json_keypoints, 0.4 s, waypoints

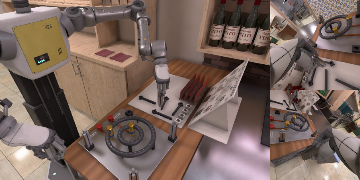R 487 -322 221, 0 0 -100, 85 53 0, 32, tips 15 27 134, 26 76 135, 7 75 135, -11 43 71. L 627 230 150, 1 1 -100, -60 80 0, 19, tips 16 -34 134, 26 -69 135, 7 -69 135, -11 -47 60. Base. Camera 895 -445 676, -44 69 -58, 86 50 -5
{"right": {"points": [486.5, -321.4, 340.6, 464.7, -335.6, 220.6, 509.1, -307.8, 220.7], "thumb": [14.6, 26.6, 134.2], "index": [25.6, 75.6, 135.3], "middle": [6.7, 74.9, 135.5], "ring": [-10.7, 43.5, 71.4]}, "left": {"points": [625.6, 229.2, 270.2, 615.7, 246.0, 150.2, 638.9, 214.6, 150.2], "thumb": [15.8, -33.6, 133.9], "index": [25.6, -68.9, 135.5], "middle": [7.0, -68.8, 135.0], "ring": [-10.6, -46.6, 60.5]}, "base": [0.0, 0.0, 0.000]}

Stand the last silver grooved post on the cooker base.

{"right": {"points": [486.5, -321.5, 340.5, 464.0, -336.3, 220.5, 509.5, -307.5, 220.5], "thumb": [14.5, 26.1, 134.2], "index": [25.6, 76.2, 135.6], "middle": [6.8, 75.6, 135.8], "ring": [-11.0, 43.7, 71.4]}, "left": {"points": [537.6, 164.1, 271.6, 535.9, 176.8, 151.6, 538.8, 152.3, 151.5], "thumb": [16.6, -48.1, 129.8], "index": [24.5, -61.9, 133.4], "middle": [6.6, -61.9, 132.2], "ring": [-10.6, -45.9, 60.8]}, "base": [0.0, 0.2, 0.000]}
